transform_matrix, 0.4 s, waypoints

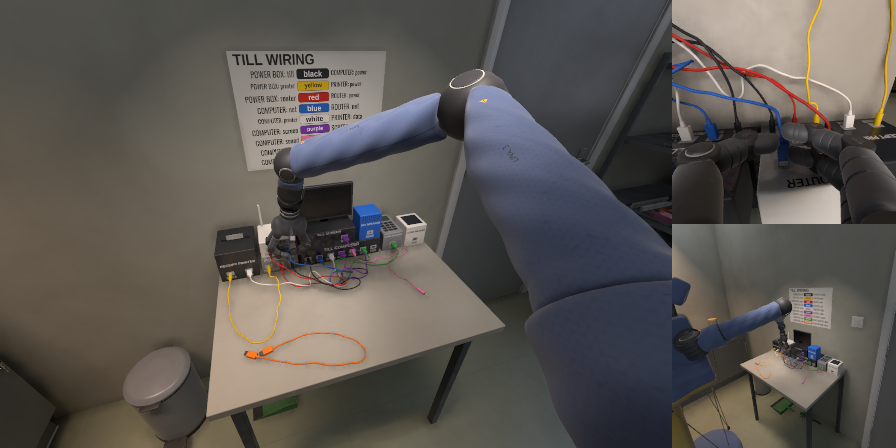R 902 -84 906, 17 11 -98, 9 99 12, 5, tips 0 -17 159, 15 6 160, -15 15 160. Base. Head -17 32. Camera 143 -31 1501, 81 -25 -54, -29 -96 0
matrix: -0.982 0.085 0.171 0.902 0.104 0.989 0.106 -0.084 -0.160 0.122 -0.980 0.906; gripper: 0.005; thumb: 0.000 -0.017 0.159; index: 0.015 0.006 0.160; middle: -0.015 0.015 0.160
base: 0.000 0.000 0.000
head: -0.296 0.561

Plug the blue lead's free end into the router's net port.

matrix: -0.981 0.086 0.172 0.905 0.105 0.989 0.108 -0.084 -0.161 0.124 -0.979 0.906; gripper: 0.000; thumb: 0.000 -0.002 0.150; index: 0.015 -0.005 0.154; middle: -0.015 0.004 0.154
